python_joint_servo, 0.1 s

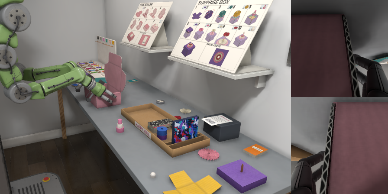R joints -15 -26 28 98 147 63 91, 533 -136 38, 76 -4 -65, 1 100 -4, 13, tips 18 -13 126, 18 16 127, -18 11 126, -18 -14 125. L joints -24 -23 32 91 -5 -68 -45, 534 86 28, 73 4 -68, 1 100 8, 6, tips 18 11 126, 18 -11 125, -18 -9 126, -18 13 127. Torso joints 713. Base. Camera -4 -1423 533, 48 81 -33, 86 -50 1
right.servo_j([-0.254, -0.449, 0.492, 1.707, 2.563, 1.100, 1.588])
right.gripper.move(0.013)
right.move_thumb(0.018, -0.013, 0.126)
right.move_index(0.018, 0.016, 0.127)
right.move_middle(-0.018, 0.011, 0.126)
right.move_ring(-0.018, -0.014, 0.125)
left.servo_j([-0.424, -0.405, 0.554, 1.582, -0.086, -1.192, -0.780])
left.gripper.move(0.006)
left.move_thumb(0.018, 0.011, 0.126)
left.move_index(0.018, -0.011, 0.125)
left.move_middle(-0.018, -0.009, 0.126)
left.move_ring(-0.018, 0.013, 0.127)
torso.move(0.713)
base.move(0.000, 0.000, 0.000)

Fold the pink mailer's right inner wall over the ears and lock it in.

right.servo_j([-0.263, -0.425, 0.461, 1.658, 2.535, 1.071, 1.614])
right.gripper.move(0.000)
right.move_thumb(0.018, -0.005, 0.123)
right.move_index(0.018, 0.001, 0.117)
right.move_middle(-0.018, -0.007, 0.116)
right.move_ring(-0.018, -0.001, 0.119)
left.servo_j([-0.429, -0.396, 0.515, 1.554, -0.148, -1.122, -0.766])
left.gripper.move(0.000)
left.move_thumb(0.019, 0.006, 0.123)
left.move_index(0.018, -0.004, 0.122)
left.move_middle(-0.018, 0.005, 0.118)
left.move_ring(-0.018, -0.002, 0.119)
torso.move(0.711)
